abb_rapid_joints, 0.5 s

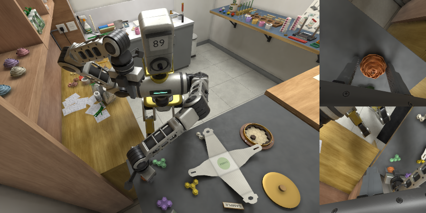R joints 159 27 -106 91 -28 107 -95, 275 -100 332, 0 0 -100, 34 94 0, 0. L joints 112 -12 -120 57 -52 76 16, 482 -88 15, 0 0 -100, -68 -73 0, 57. Torso joints 228. Base. Camera 690 32 721, -66 -5 -75, 2 100 -9
T_ROB_R: MoveAbsJ [159.2,27.0,-105.6,90.7,-28.5,107.5,-95.0], vmax, fine, tool0;
T_ROB_R: g_MoveTo 0.0;
T_ROB_L: MoveAbsJ [112.2,-11.7,-119.6,57.3,-52.1,75.8,15.5], vmax, fine, tool0;
T_ROB_L: g_MoveTo 57.3;
Set_torso [228.5];
Set_base [0.0,0.0,0.0];

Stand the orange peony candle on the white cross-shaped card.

T_ROB_L: MoveAbsJ [113.4,-11.5,-118.6,56.6,-51.4,77.7,15.1], vmax, fine, tool0;
T_ROB_L: g_MoveTo 37.5;
